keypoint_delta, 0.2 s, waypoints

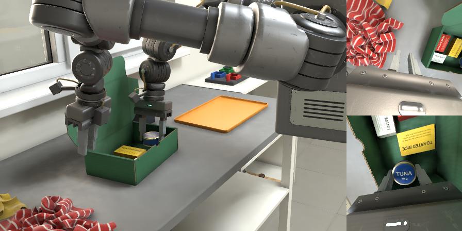R -86 497 1182, -9 98 -18, -89 0 46, 57. L -222 394 898, -19 98 10, 45 0 89, 21. Base. Camera 547, -1 34 94, 100 4 0

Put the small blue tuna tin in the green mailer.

R500519500496500502504500498 L500500499
